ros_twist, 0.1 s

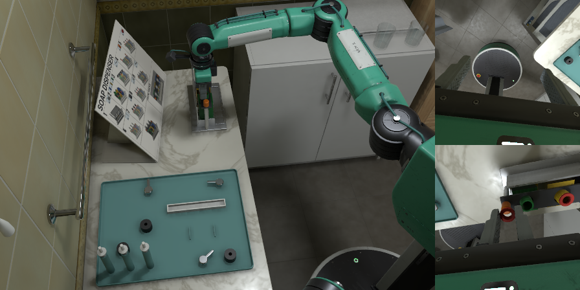R 287 -780 190, 0 0 -100, -46 -89 0, 23. L 578 -17 361, 0 0 -100, 0 -100 0, 110. Base. Camera 793 47 1175, -34 -50 -79, -83 56 0

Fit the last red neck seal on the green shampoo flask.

right_twist: {linear: {x: -0.043, y: -0.053, z: -0.069}, angular: {x: 0.00, y: 0.00, z: 0.00}}
right_gripper: {position: 0.012}
left_twist: {linear: {x: 0.000, y: 0.000, z: 0.000}, angular: {x: 0.00, y: 0.00, z: 0.00}}
left_gripper: {position: 0.110}
cmd_vel: {linear: {x: 0.000, y: 0.000}, angular: {z: 0.00}}
